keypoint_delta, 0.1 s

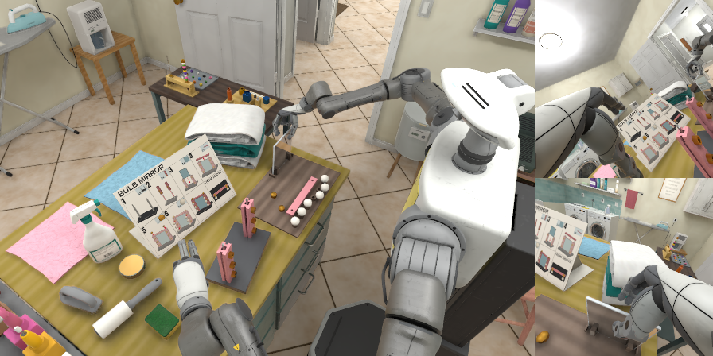R 61 927 1136, -19 93 -30, -85 0 53, 39, tips 14 22 134, 26 76 135, 7 78 135, -11 43 71. L -190 788 439, -23 77 60, 28 64 -71, 104, tips 9 10 133, 26 -112 135, 6 -113 135, -11 -43 71. Base. Camera 1120, 0 72 69, 100 1 0

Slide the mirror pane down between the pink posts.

R501509500494500504505500497t500503500i500495500m500496500r500500500 L500500500500500500500500501t500500500m500500500r500500500 B500500500
